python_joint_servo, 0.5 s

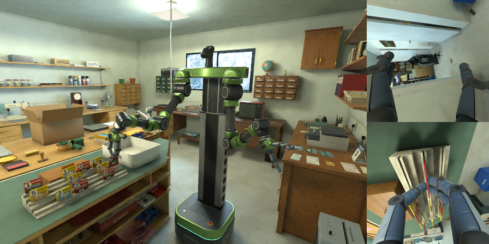R joints -2 45 65 -35 -97 -93, 760 -250 124, 22 9 -97, -3 100 9, 0, tips 0 -9 145, 12 7 146, -12 8 146. L joints 56 0 133 0 -101 -1, 369 637 196, 55 78 -31, -18 -25 -95, 126, tips 0 75 145, 12 -74 147, -12 -74 147. Torso joints 612. Base. Camera 1413 747 587, -79 -57 -22, -58 81 1
right.servo_j([-0.032, 0.784, 1.142, -0.615, -1.687, -1.625])
right.gripper.move(0.000)
right.move_thumb(0.000, -0.009, 0.145)
right.move_index(0.012, 0.007, 0.146)
right.move_middle(-0.012, 0.008, 0.146)
left.servo_j([0.973, -0.002, 2.318, 0.009, -1.757, -0.009])
left.gripper.move(0.126)
left.move_thumb(0.000, 0.075, 0.145)
left.move_index(0.012, -0.074, 0.147)
left.move_middle(-0.012, -0.074, 0.147)
torso.move(0.612)
base.move(0.000, 0.000, 0.000)

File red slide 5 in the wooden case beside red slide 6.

right.servo_j([0.035, 0.688, 1.550, -0.636, -1.896, -1.846])
right.move_thumb(0.000, 0.000, 0.141)
right.move_index(0.012, -0.001, 0.144)
right.move_middle(-0.012, 0.002, 0.144)
left.servo_j([0.974, -0.002, 2.319, 0.009, -1.758, -0.009])
